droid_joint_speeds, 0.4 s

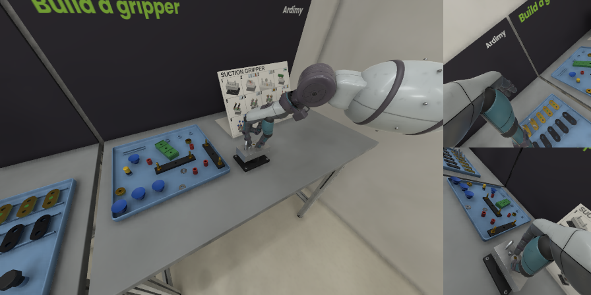R joints 126 75 -91 127 85 -55 12, 615 -248 95, 1 1 -100, 75 66 1, 4, tips 21 41 154, 24 76 155, 9 55 86. L joints 44 81 37 116 88 -104 21, 505 547 357, 0 0 -100, -100 0 0, 119, tips 21 14 152, 30 -130 154, 6 -130 154. Torso joints 368. Base. Head -15 42. Camera 237 -21 445, 72 -19 -67, -26 -97 0

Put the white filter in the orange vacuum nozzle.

[-0.01, 0.00, 0.00, 0.00, -0.01, 0.00, 0.00, 0.99, 0.003, -0.007, 0.002, 0.001, 0.004, 0.001, 0.000, 0.000, 0.000, 0.00, 0.00, 0.00, 0.00, 0.00, 0.00, 0.00, 0.00, 0.000, 0.000, 0.000, 0.000, 0.000, 0.000, 0.000, 0.000, 0.000, 0.000, 0.000, 0.000, 0.000, 0.00, 0.00]
